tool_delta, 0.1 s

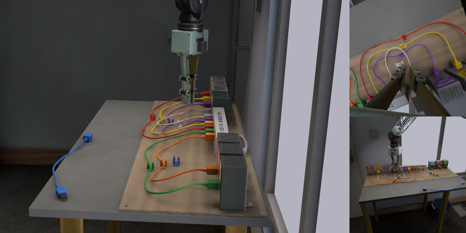R 59 425 1785, 0 100 0, 56 0 83, 12. Base. Camera 1330, 1 27 96, 100 -3 0

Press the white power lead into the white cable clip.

R511490503500500520499 B500500500
